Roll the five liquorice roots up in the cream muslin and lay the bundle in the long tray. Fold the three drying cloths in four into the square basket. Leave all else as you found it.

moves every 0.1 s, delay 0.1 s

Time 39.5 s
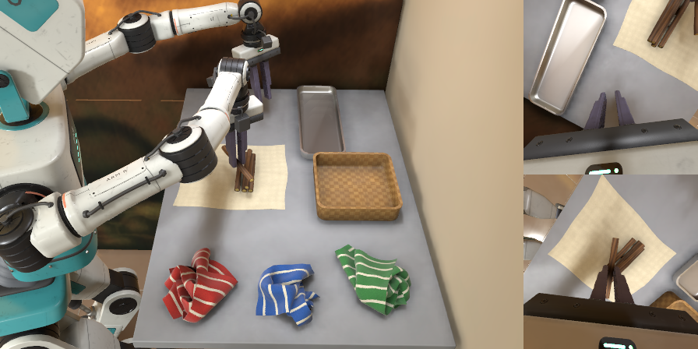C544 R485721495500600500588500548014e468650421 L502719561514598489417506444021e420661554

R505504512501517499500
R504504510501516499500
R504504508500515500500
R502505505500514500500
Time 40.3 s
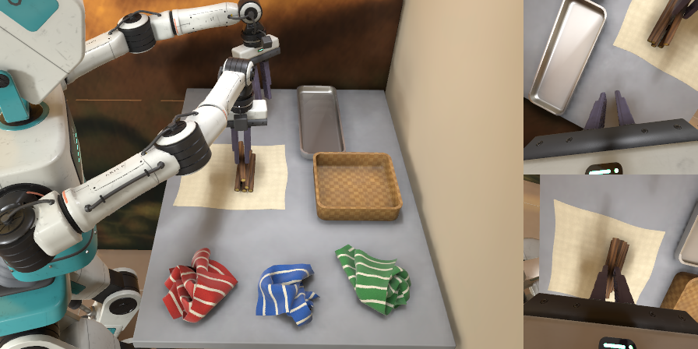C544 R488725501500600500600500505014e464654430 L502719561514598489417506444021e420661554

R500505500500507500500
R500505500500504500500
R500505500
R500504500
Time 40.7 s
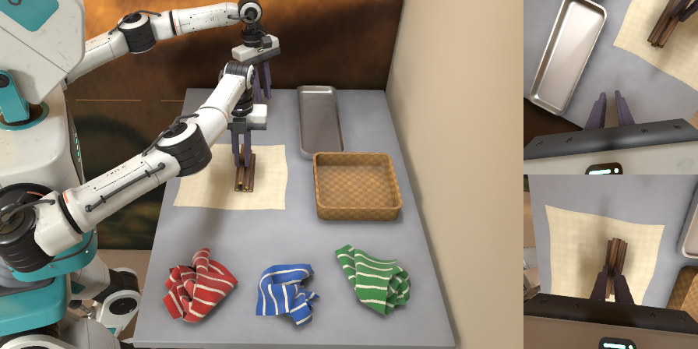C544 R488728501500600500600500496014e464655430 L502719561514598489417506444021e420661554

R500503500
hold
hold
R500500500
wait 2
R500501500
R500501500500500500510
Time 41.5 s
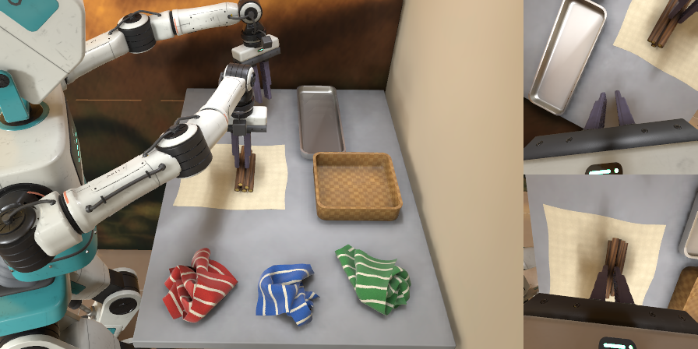C544 R488729501500600500600500496014e464655430 L502719561514598489417506444021e420661554

R500501500500500500507
hold
hold
hold
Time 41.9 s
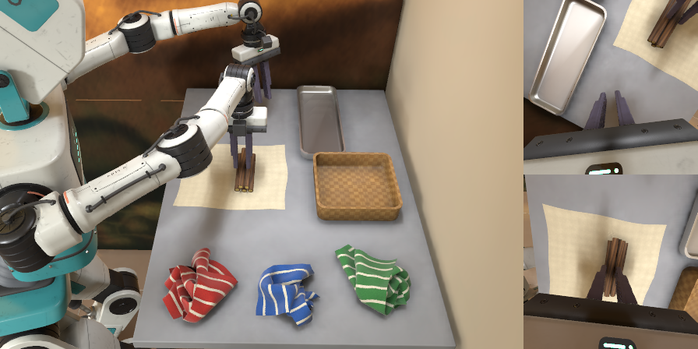C544 R488729501500600500600500496022e464656430 L502719561514598489417506444021e420661554

hold
hold
hold
hold
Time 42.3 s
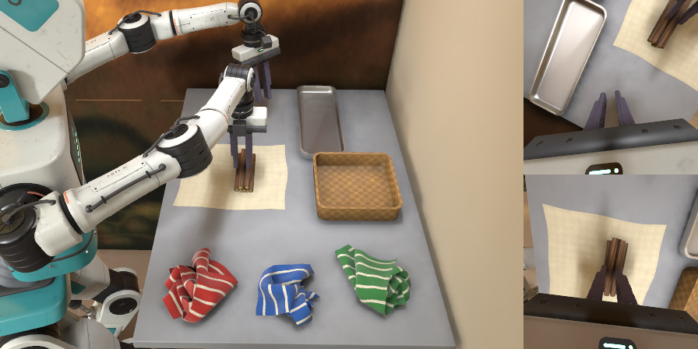C544 R488729501500600500600500496021e464656430 L502719561514598489417506444021e420661554

R500495499 L500500500500499500500
R500490499
R500487499500501500500 L500500501500499501500
R501487499500502500500 L500500501500498501500
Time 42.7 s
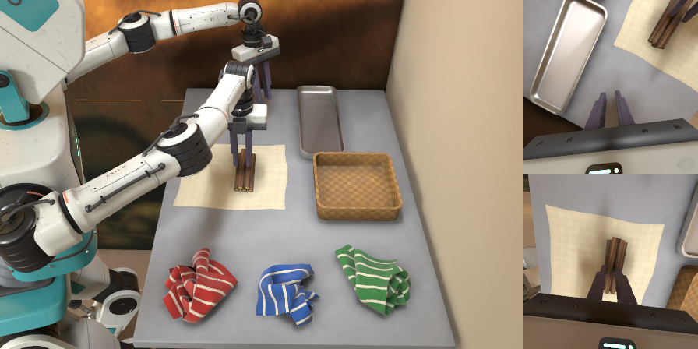C544 R488726500500600500600500496021e464654429 L502719561514598489418505443021e419661554

R502490497500503500500 L501500499499498500500
R503493495500504500500 L500500500499498500500
R506496493501506500500 L500500499500497500500
R509499490501508500500e504493489 L501501496500497501500
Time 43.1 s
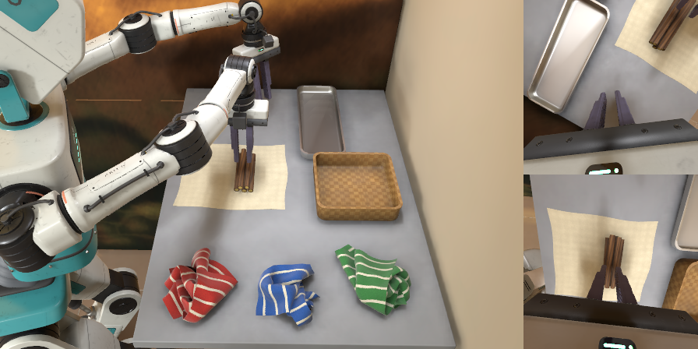C544 R489722499500600500600500490021e465652428 L502719561514598489420504440021e420661553

R511500487501510499500e505492487 L503502493499498501500
R513500485501511499503e507496484 L504504489499498500503
R514500483501513499500 L504505487500497500500
R515500483502514499500 L505506484500497501500
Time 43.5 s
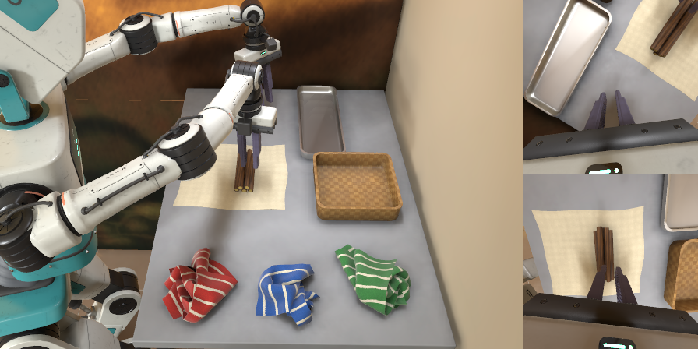C544 R494722493502600502597499475021e467650422 L504720557514598489422503437021e421662553

R517501482502515499500 L507506481499498501500
R517502481502515499503 L507507480499498500500
R517503481502515499500 L507507479500497500500
R517504481502515499500 L507507478500497500500
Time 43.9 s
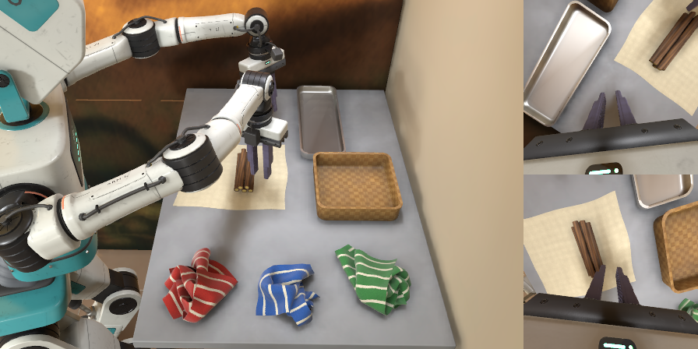C544 R501723485504600504588499453025e470649414 L506723549513598489425502434024e423663550

R516506482502514499500 L508508477499498500500
R515507483501513499500 L508508477499498500500
R514507485501513499500 L508508477499497501500
R512507487502511499500 L508508478
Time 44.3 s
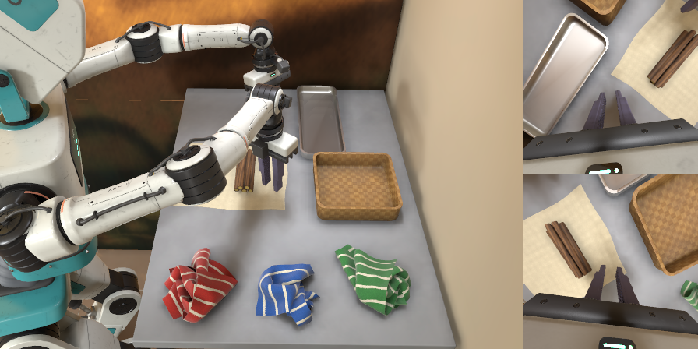C544 R509726476507600506575499434025e473649405 L510726538513598488428501431024e427665545

R510508489502509500500 L508507479500498500500
R508508491501507500500 L507506480500498500503
R504507495500504500500 L506506482500498500500
R501507499 L505506484
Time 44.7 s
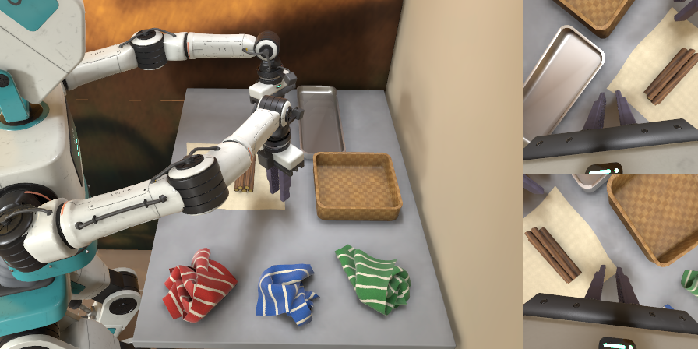C544 R512729472508599507568500426025e474650402 L513729530512599488430500429024e429666541

R500505500 L504505487499499500500
R500504500 L504504490499499500500
hold
L501500498
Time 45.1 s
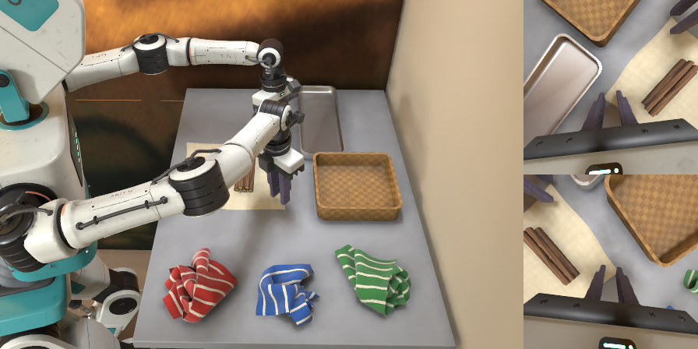C544 R512731472507599507567500426025e474651402 L515731524513598488431500428027e431667537

hold
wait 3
R499503501 L499504500
R499507501 L499507500
R499509501 L499508499
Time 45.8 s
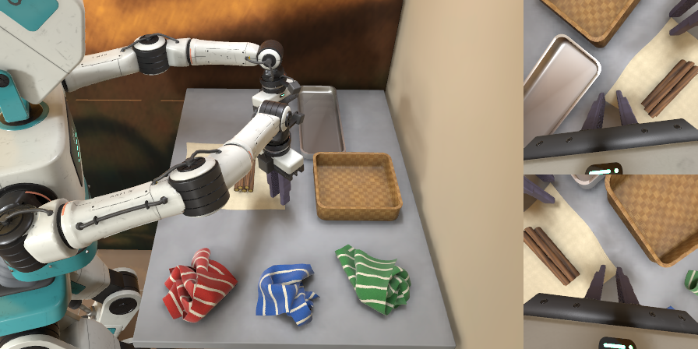C544 R512732473508599507567500426025e474651402 L514732524513598488431500428027e431667537

R500508501 L500507499
R500506500 L500506500
R500505500 L500505500
R500504500 L499504500
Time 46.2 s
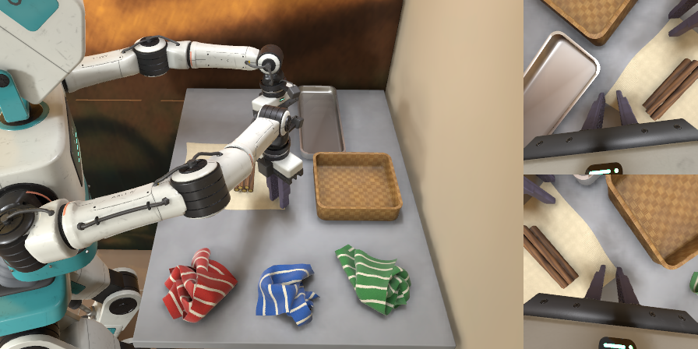C544 R512735473508599507567500426025e474653402 L514735524513598488431500428027e431669538

L499503500500500500497
R500502500 L500503500500500500509
hold
hold
hold
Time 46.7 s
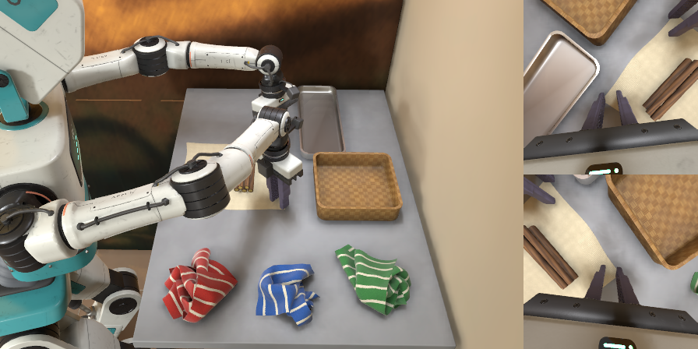C544 R512735473508599507567500426025e474653402 L514735524513598488431500428025e431669538

hold
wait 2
R500502500500500500496 L500502500500500501495
R500502500500500500490 L500502500500500501490
R499502500500500500490 L499502499
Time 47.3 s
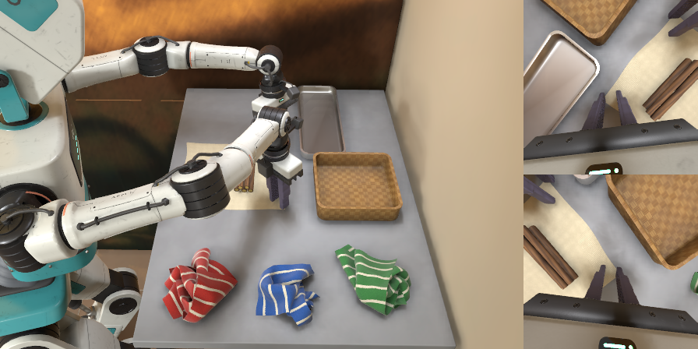C544 R512735473508599507567500426025e474653402 L514735524513598488431500428026e431669538

R499502501500500500490 L499501499500500500490
R499502501500500500497 L499501499500500500495
R498502502500500501492 L499502498500500500492
R498502502500500501494 L498502498500500500492
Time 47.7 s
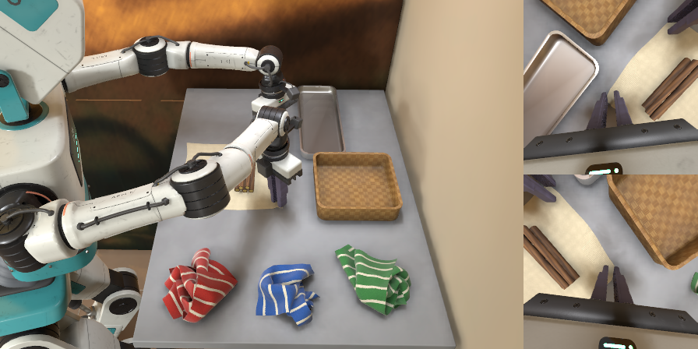C544 R511735473508599507567500426005e474653403 L514735524513598488431500428016e430669538

R498502502500500500500 L498501499500500500492
R498502502500500500495 L498501499500500500494
R498502502 L498502498
R497502502 L498502497
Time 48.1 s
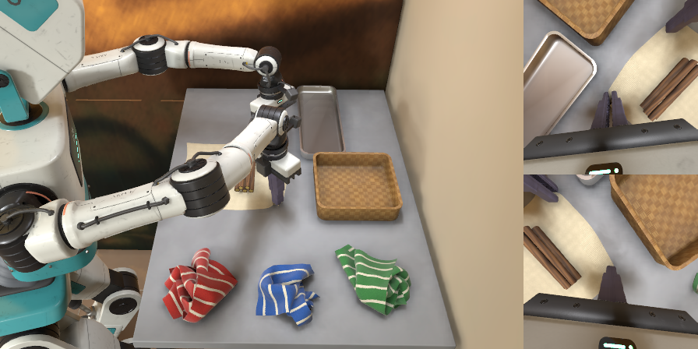C544 R511735474508599507568500426000e474653403 L513735523513598489431501428006e430669540

R497502502 L498502498
L499502499
hold
L500502499499500501500
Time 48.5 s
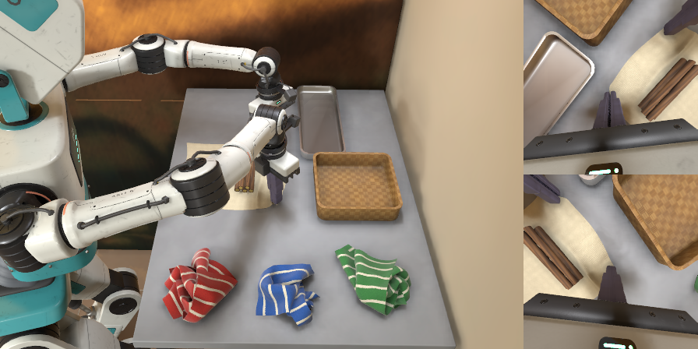C544 R510735475508599507567500426000e474653403 L512735522513598489431501428002e429669541

hold
hold
R500498501
R500495501
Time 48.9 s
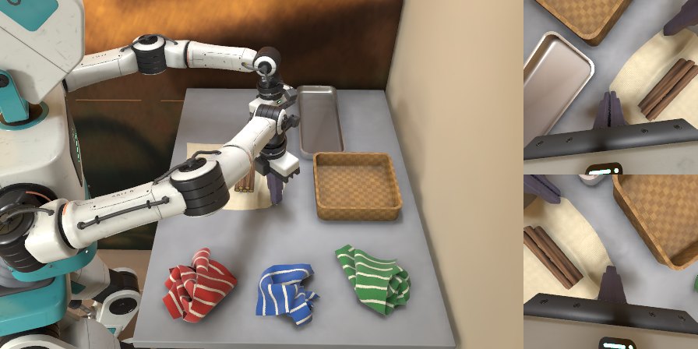C544 R510735475508599507567500426000e474653403 L512735522513598488431500428002e430669540

R500493500
R500493500
hold
hold
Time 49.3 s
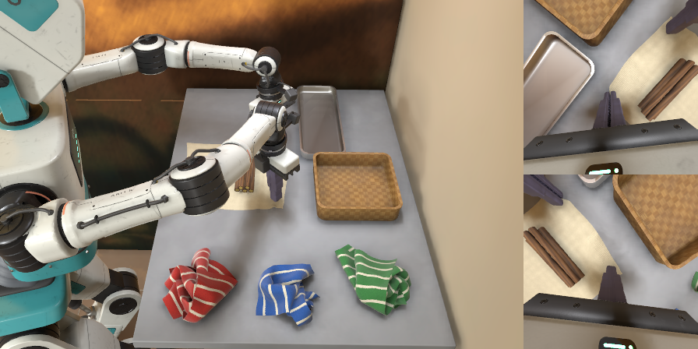C544 R510733475508599507568500426000e474652403 L512735522513598488431500428002e430669540

R500500500
hold
R500500500500500500515
R500500499499499501500
R500500497498497502531
R499501496497496502500
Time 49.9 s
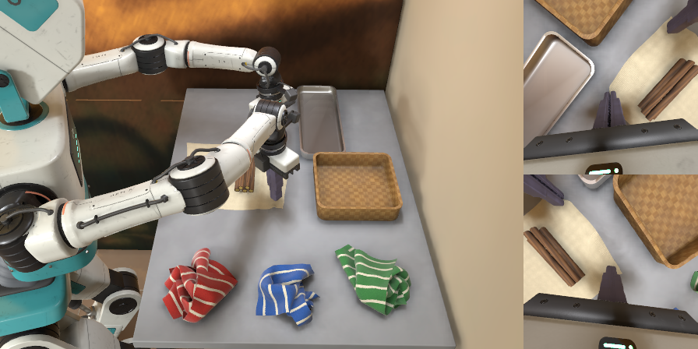C544 R510732474507600506568500427018e474652404 L512735522513598488431500428002e430669540

R499501496497495503500
R499502496497495503500
R500502497498496503500
R500503497498496502500
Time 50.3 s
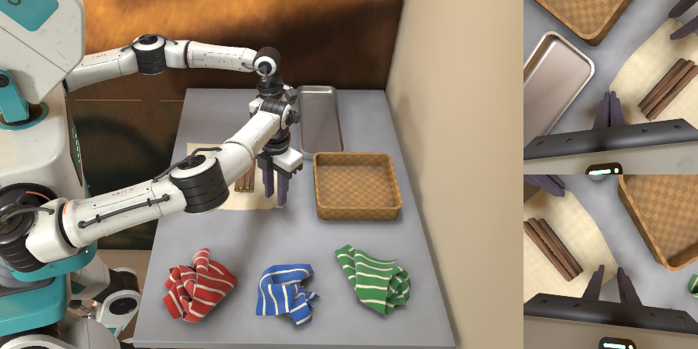C544 R509733473503600503573500432031e474653405 L512735522513598488431500428002e430669540

R500505497498497502500
R500506498
R500506499
R500505500
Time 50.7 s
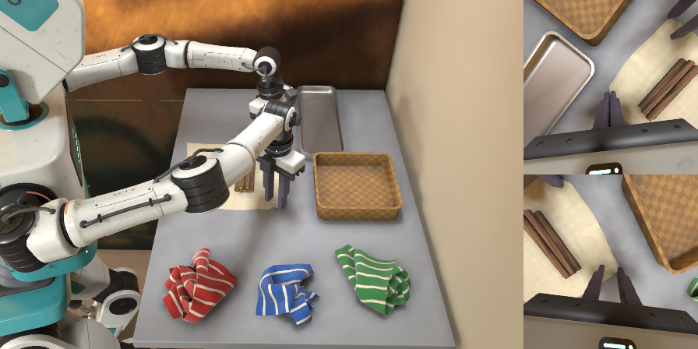C544 R509735472500600500576501435031e474655407 L512735522513598488431500428002e430669540

R501503500
R501502500
R500502500
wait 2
R500502500500499500495
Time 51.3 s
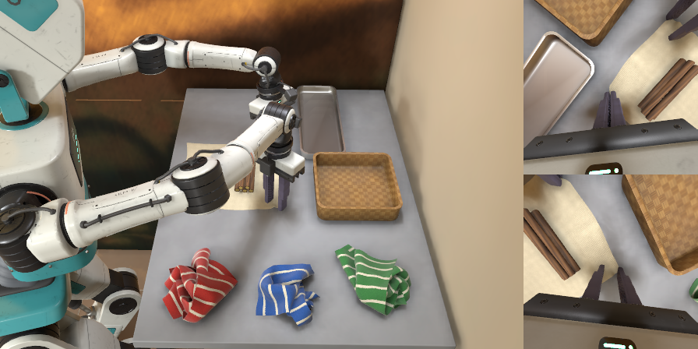C544 R509736472500600500576500435031e474656407 L512735522513598488431500428002e430669540

hold
hold
hold
hold
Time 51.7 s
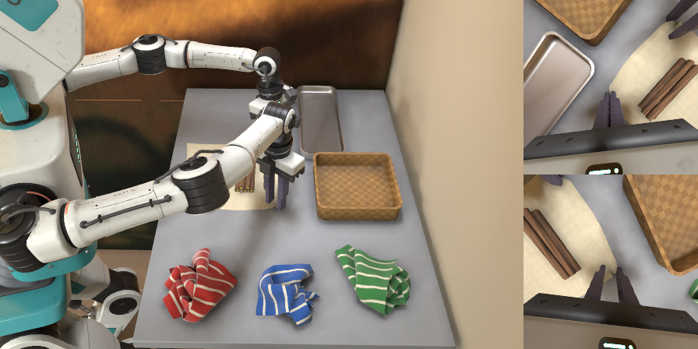C544 R509736472500600500576500435026e474655407 L512735522513598488431500428002e430669540

hold
R500502500500500500496
hold
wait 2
R500502500500501500496
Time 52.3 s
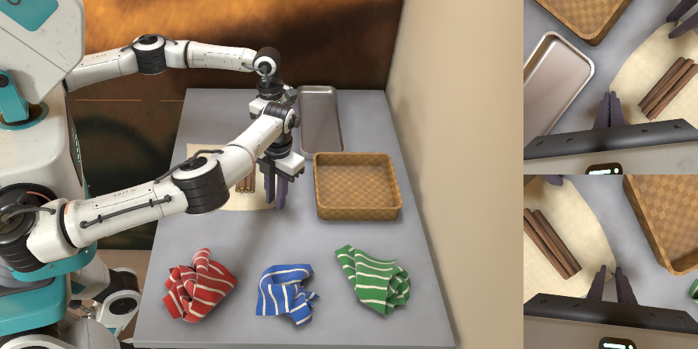C544 R509736472500600500576500435022e474655406 L512735522513598488431500428002e430669540

hold
hold
hold
R500502500499500501496
hold
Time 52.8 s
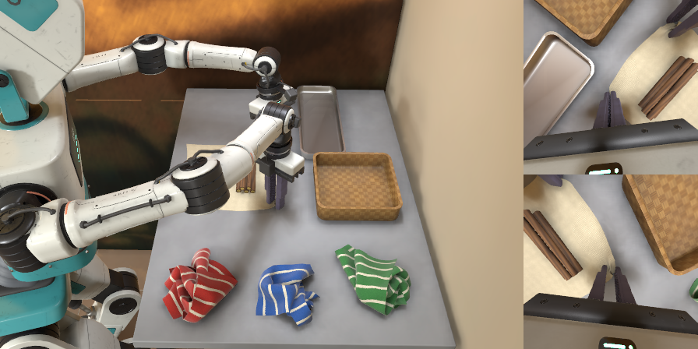C544 R509736472500600501576500435019e474655406 L512735522513598488431500428002e430669540

R499502500500499500496
R499502501
R499502501500500500497
hold
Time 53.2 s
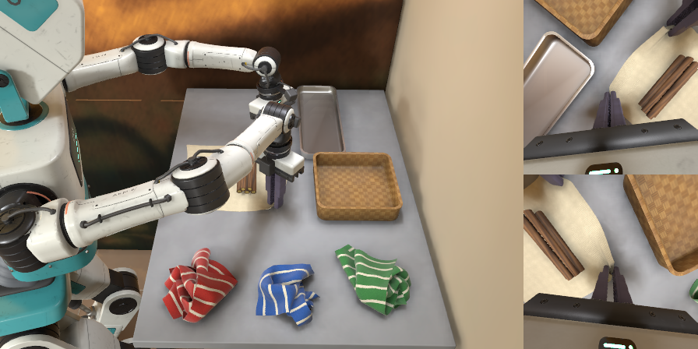C544 R509736472500600500576500435011e474655407 L512735522513598488431500428002e430669540

R499502501
R498502501
R498502501
R499502501
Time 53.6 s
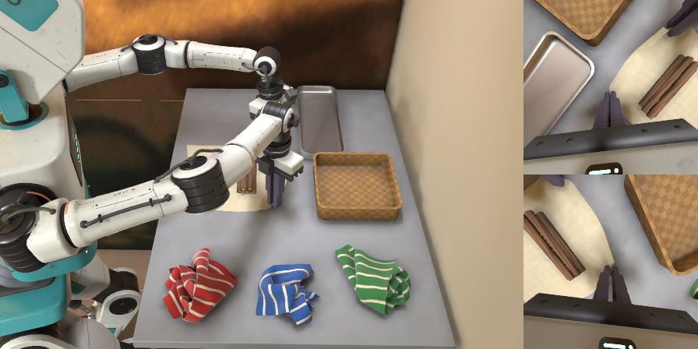C544 R509736472500600500576500435008e474655407 L512735522513598488431500428002e430669540

R499502501
hold
R499502501
hold
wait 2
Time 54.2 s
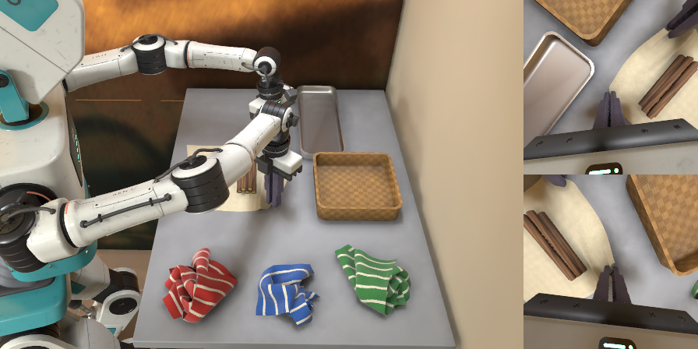C544 R508736473500600500576500435008e474655407 L512735522513598488431500428002e430669540

R499499500500499499500 L499498500500501499500
R499495500501498497500 L498495501500503497500
R499491499502497496500 L498491501500504496500
R499489500502497496500e499487492 L497489501500504496500
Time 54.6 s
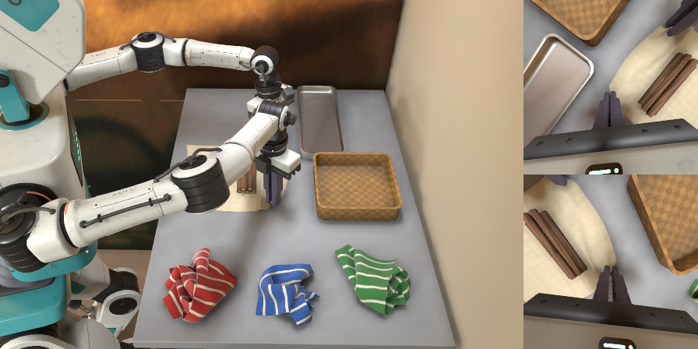C544 R508734473503600501577498437008e474654406 L512734522515598488429502430002e428669543

R499490500501497495500 L497490501500504496500
R498491500501496495500 L496490501499505495500e489494516
R497491499501496495500 L495490501500505495500e488494516
R496491499502496494500 L493490501500505495500e488496516
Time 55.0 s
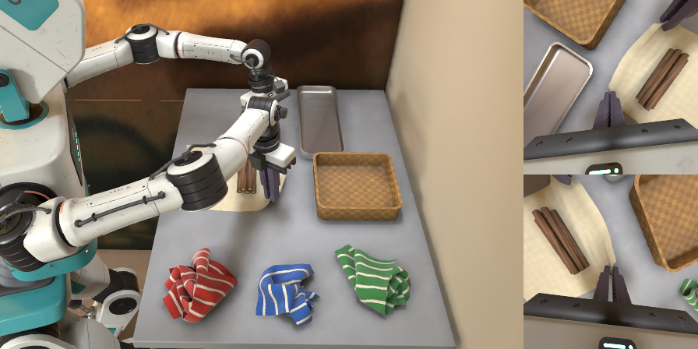C544 R507730473510599504580494441008e473649402 L510729523521597486424507435002e424667549

R494492499501495494500 L492491500500506495500e486495516
R493493500501495494500 L491490501500506494500e485495517
R492494500501495494500 L490492501500506494500e485500517
R491494500501495493500 L490493500501506494500
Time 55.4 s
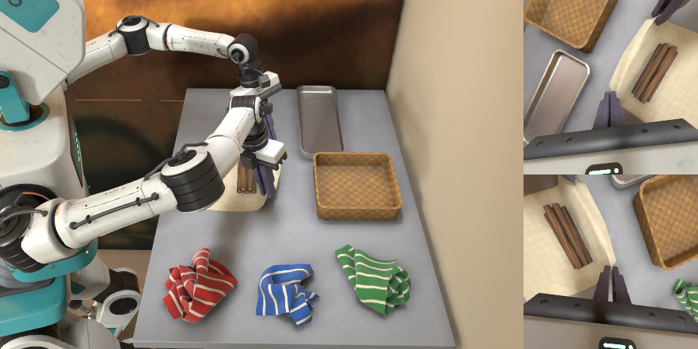C544 R504727472520598507583487447008e472644398 L507725523528595485420514442002e418664557

R491495500501495493500 L490495500501506495500
R492496500501495493500 L490496500501506495500
R492496500501495494500 L490496501501506494500
R491497500501495494500 L489497500501506494500
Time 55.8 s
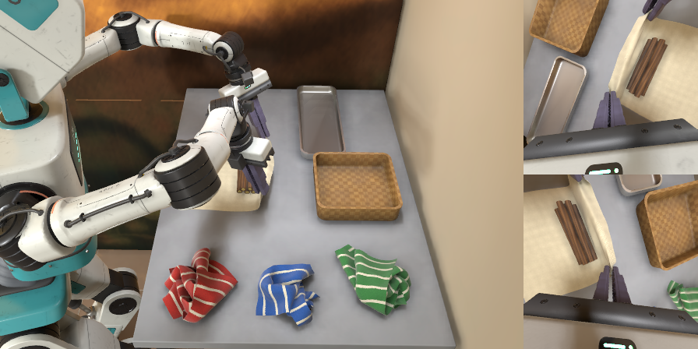C544 R501724473530595510586478453008e471639395 L502722523535592484417523450002e411665563

R490498500500495493500 L488498500501506494500
R491498500500495493500 L489499500501506494500
R491500500500495493500 L489500500501506494500
R491501500500495493500 L490501500501505494500
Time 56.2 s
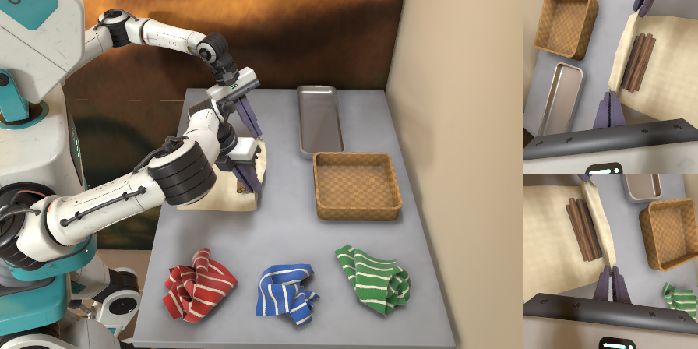C544 R496723473539591513586469460008e469636394 L497722523542589482415532458002e403666569

R491502500500496494500 L490503500501505495500
R491503500500496494500 L490504500502505495500
R492504500500496494500e495494505 L490505500502505495500
R492504500500496494500 L491505500502505495500
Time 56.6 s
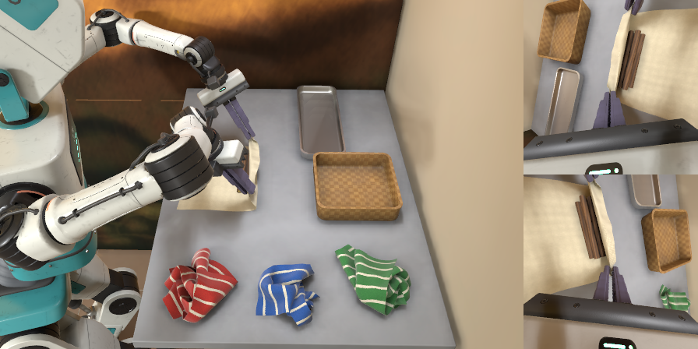C544 R492724473547587516585461465008e468634394 L493723523548585481415540465002e396668573

R492504501499496495500 L492505501501504496500
R493504500499496495500 L493506500501504496500
R493505500500497495500 L493508500501504496500
R493505501500497496500 L493508500502503496500
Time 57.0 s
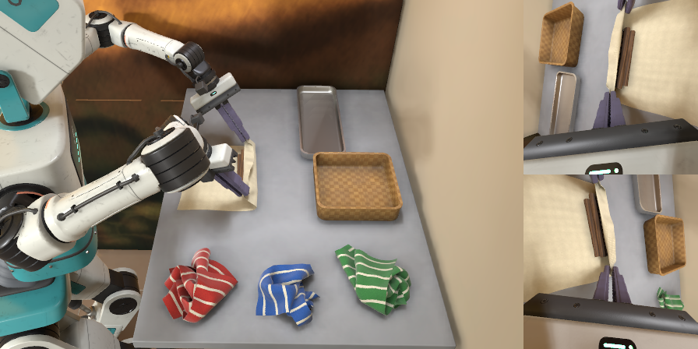C544 R489726473553583519584453471008e467632397 L489725523553582479416547472002e390670576

R494505501500497497500 L494506500501502497500
R495505500500498497500 L495505500501502498500
L497503500
hold
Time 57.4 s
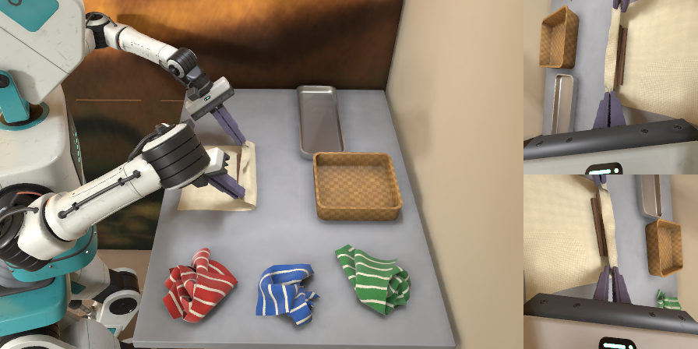C544 R487728473556580521582449474008e467632399 L487728523556580479417551475002e386672577

L500500500500500500500
hold
hold
R500500500500500500514 L500500500500500500516
hold
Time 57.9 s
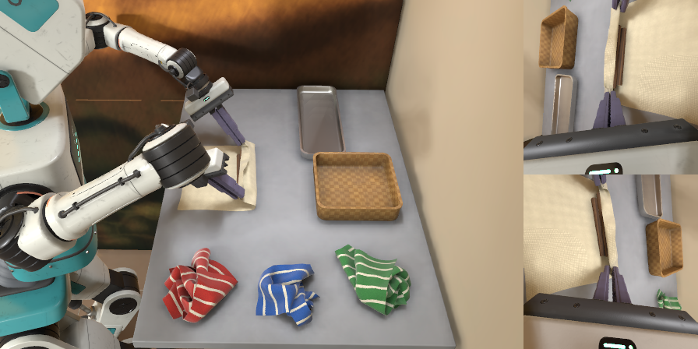C544 R487728473556580521582449473008e467632400 L487728523556580479417551476002e385672577

hold
hold
hold
hold
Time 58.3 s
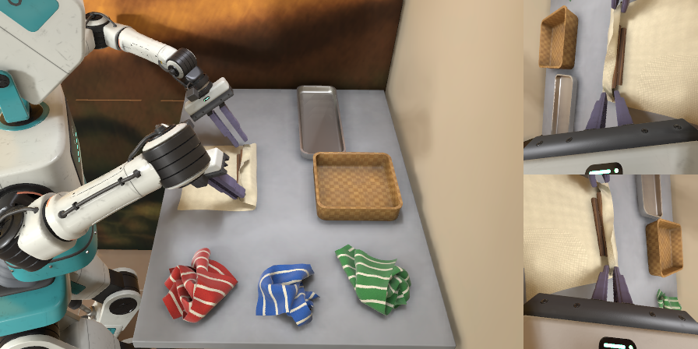C544 R487728473556580521582449473021e467632400 L487728523556580479417551476018e385672577

R500500499 L500500501
R499497497 L499498503
R498494494 L498495506
R496491491499499500500 L496491510500501500500e492493503
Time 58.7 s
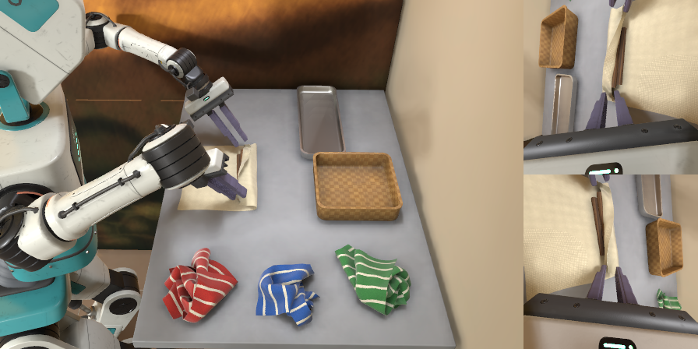C544 R487728472556580520582449474022e467632399 L487728524556580479417551476018e385672578

R494489489498498501500 L494489512501502501500
R493489491498497501500 L493490510502503501500
R492492494497496502500 L493491507503504502500
R491495497496495503500 L492494504504506503500
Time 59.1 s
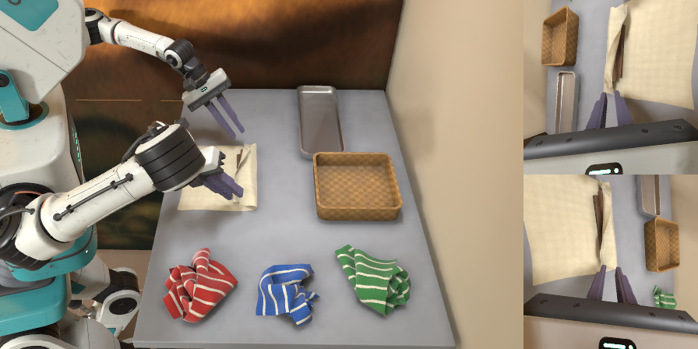C544 R484723468555581521583449477022e465629394 L484723528555581478416551478018e381669579

R491497499496493503500 L491497501504507503500
R490498500495492504500 L490498500505508503500
R489498501495491504509 L489498499505509504513
R488498502495490504500 L487499499505510505500
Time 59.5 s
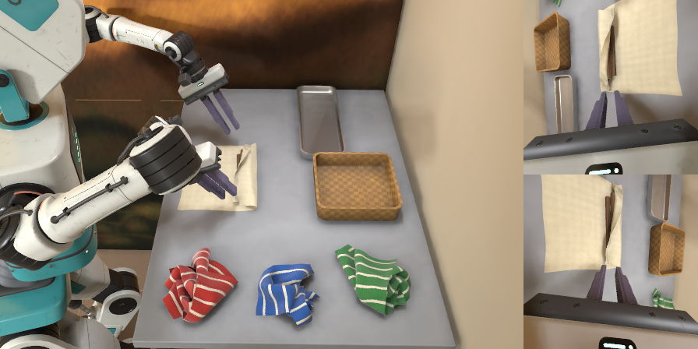C544 R479722468548585520588453491022e464627391 L480721529548585479412547493018e381667579

R486499502494489505500e498497498 L486499499506511505500
R485500502494489506500e498498499 L486499499506512505500
R485500503495488506500e500500498 L485499498505512505500
R485500503495487506500 L485500498505513506500
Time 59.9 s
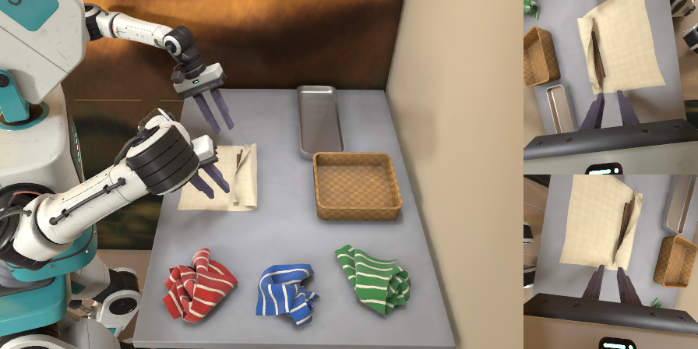C544 R474721468539590520591459507031e464626390 L474721529539590479410542509031e382666578

R484502503494487505500 L484501498506513506500
R484503503493487505500 L484503499507513506500
R484504503493487506500 L484505499507513506500
R484506503493487507500 L484506499507513506500
